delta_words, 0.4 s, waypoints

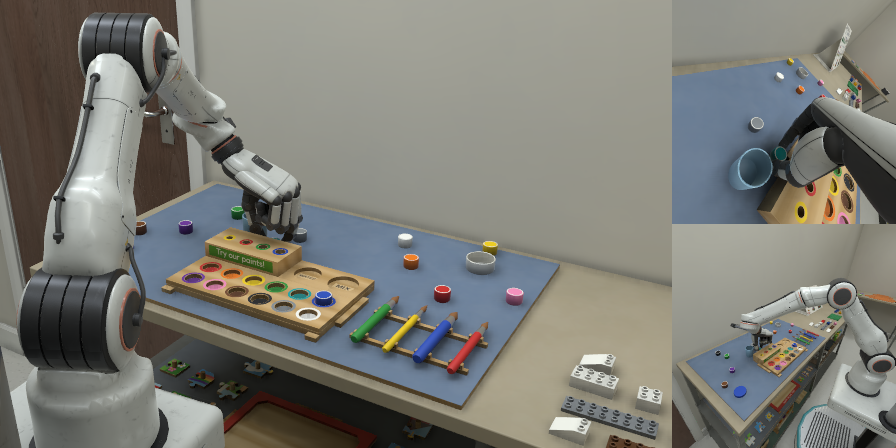R -121 635 1358, 0 100 0, 98 0 -21, 11, tips 21 43 176, 22 88 178, 9 61 98, -14 57 88, -30 57 78. Base. Camera 677, 0 41 91, 100 -1 0

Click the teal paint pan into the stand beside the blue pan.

R right 8 up 62 near 27 ccw 3 close 11t501514496i502488496m500500494r499501494l500502495 B500500500
